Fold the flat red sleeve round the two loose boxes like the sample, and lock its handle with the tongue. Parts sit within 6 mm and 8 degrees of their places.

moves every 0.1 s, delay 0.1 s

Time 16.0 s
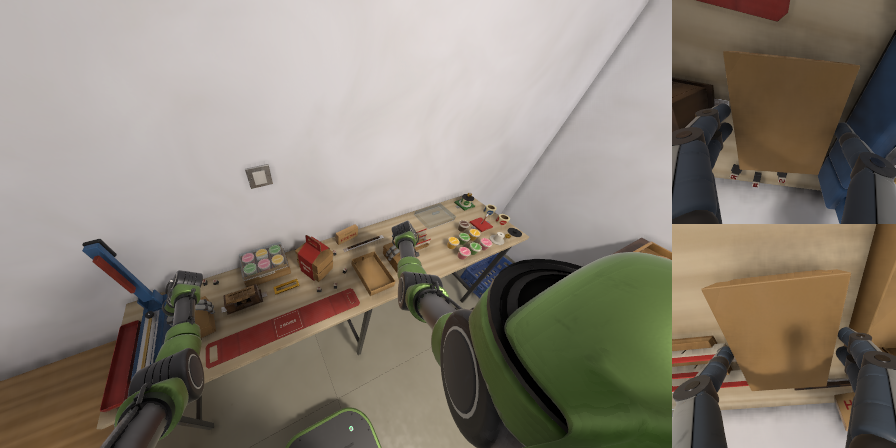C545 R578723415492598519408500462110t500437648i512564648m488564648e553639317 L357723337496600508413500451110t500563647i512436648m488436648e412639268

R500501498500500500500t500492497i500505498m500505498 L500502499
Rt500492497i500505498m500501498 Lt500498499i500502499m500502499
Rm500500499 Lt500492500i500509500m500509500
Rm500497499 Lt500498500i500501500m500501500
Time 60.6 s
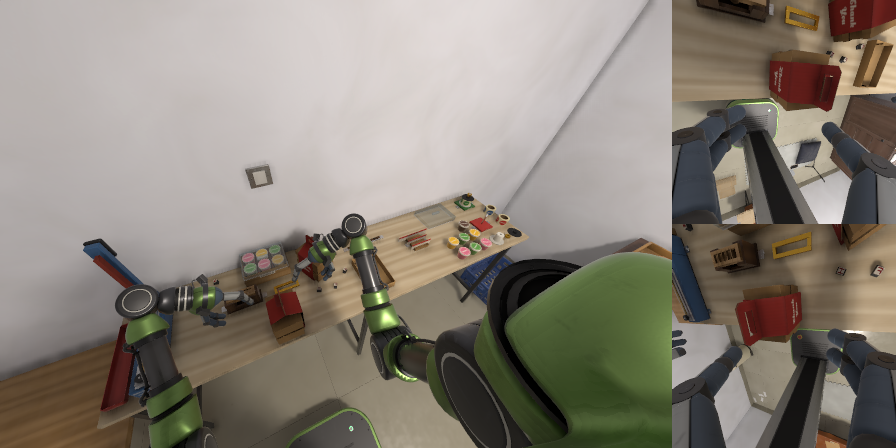C545 R476668348462591484584541535094t500444646i512555647m488555647e534658286 L421669318538591516584459536084t500551646i512450647m488450647e426659236

hold
hold
hold
hold
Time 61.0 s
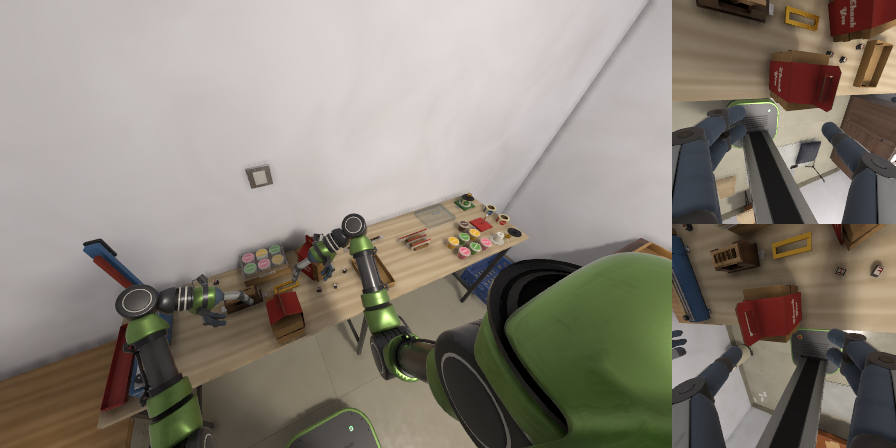C545 R476668348462591484584541535094t500444646i512555647m488555647e534658286 L421669318538591516584459535084t500551646i512450647m488450647e426659236

done
